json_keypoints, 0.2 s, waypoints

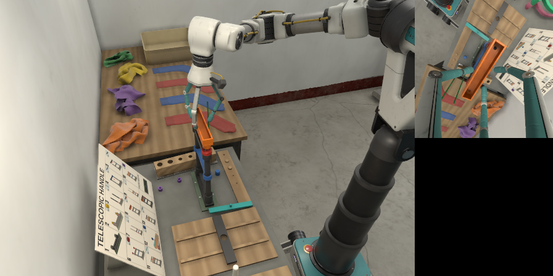R 572 -179 368, 8 1 -100, 98 17 8, 57, tips 0 -36 199, 30 17 199, -30 18 199. Base. Camera 610 594 951, -6 -76 -65, -100 10 -2
{"arm": {"points": [562.5, -180.6, 487.4, 534.5, -185.4, 364.6, 610.4, -172.4, 371.1], "thumb": [0.0, -35.5, 199.2], "index": [30.2, 17.4, 199.4], "middle": [-29.8, 17.8, 199.5]}, "base": [0.0, 0.0, 0.000]}

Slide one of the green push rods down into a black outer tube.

{"arm": {"points": [563.1, -181.1, 502.1, 534.9, -185.9, 379.3, 610.9, -172.9, 385.8], "thumb": [0.0, -36.1, 199.2], "index": [29.7, 17.2, 199.5], "middle": [-30.1, 17.8, 199.5]}, "base": [0.0, -0.2, 0.000]}
